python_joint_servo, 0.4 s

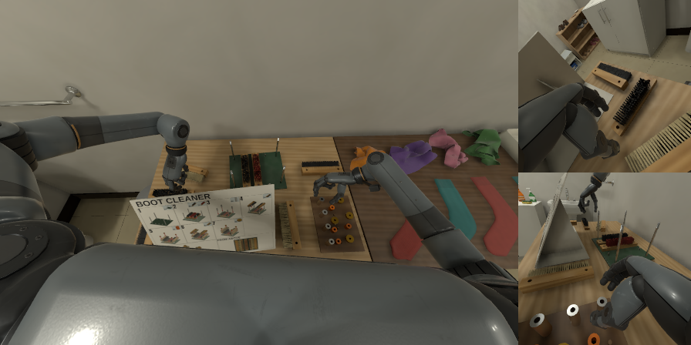R joints 4 46 -19 94 93 -77 -41, 403 -239 80, -46 26 -85, 49 87 0, 49, tips 17 14 124, 26 79 125, 6 79 125, -13 40 67. L joints 57 70 -87 84 -87 85 9, 428 339 123, 13 -3 -99, 95 -27 13, 56, tips 16 -11 123, 27 -83 124, 6 -83 124, -13 -40 66. Torso joints 783. Base. Head 4 60. Camera 117 5 741, 50 3 -87, 7 -100 0
right.servo_j([0.070, 0.808, -0.324, 1.640, 1.625, -1.342, -0.724])
right.gripper.move(0.049)
right.move_thumb(0.017, 0.014, 0.124)
right.move_index(0.026, 0.079, 0.125)
right.move_middle(0.006, 0.079, 0.125)
right.move_ring(-0.013, 0.040, 0.067)
left.servo_j([0.991, 1.218, -1.513, 1.460, -1.516, 1.490, 0.157])
left.gripper.move(0.056)
left.move_thumb(0.016, -0.011, 0.123)
left.move_index(0.027, -0.083, 0.124)
left.move_middle(0.006, -0.083, 0.124)
left.move_ring(-0.013, -0.040, 0.066)
torso.move(0.783)
base.move(0.000, 0.000, 0.000)
head.move(0.070, 1.048)

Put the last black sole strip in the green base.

right.servo_j([0.071, 0.807, -0.325, 1.639, 1.625, -1.342, -0.724])
right.gripper.move(0.050)
right.move_ring(-0.013, 0.041, 0.066)
left.servo_j([0.855, 1.331, -1.495, 1.403, -1.413, 1.355, 0.200])
left.gripper.move(0.057)
left.move_thumb(0.016, -0.010, 0.123)
left.move_middle(0.006, -0.084, 0.124)
